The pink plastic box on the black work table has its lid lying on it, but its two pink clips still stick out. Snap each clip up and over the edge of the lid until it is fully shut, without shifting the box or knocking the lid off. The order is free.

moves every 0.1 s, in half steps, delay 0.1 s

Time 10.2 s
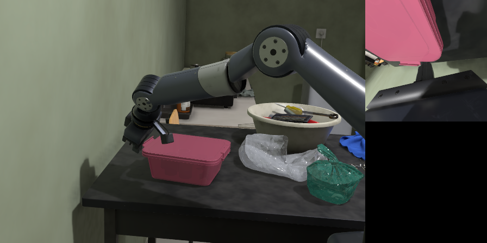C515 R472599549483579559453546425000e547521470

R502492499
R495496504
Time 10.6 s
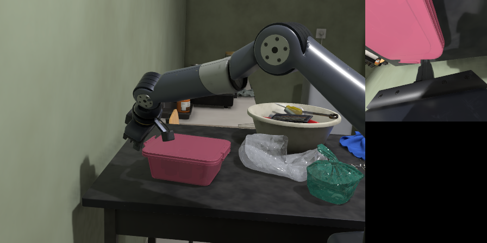C515 R472597549483579559453546425000e548520470

R513492506
R514488498
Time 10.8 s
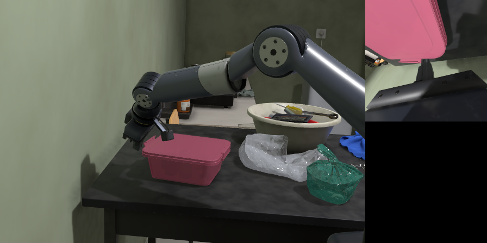C515 R473597551483579559453546425000e548521471

R513488496
R511494496
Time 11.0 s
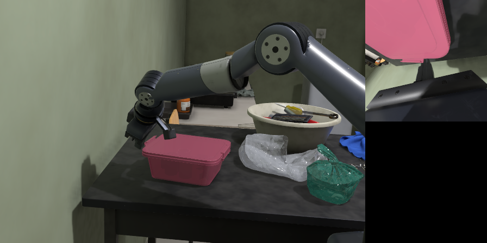C515 R474596551483579559453546425000e549519471

R510496497
hold
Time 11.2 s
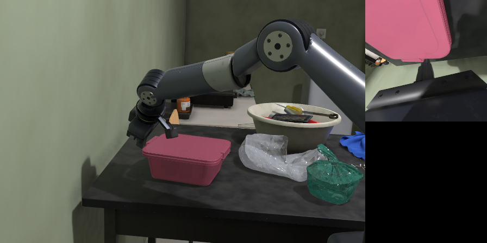C515 R475596550483579559453546425000e550518471

R503498497
hold
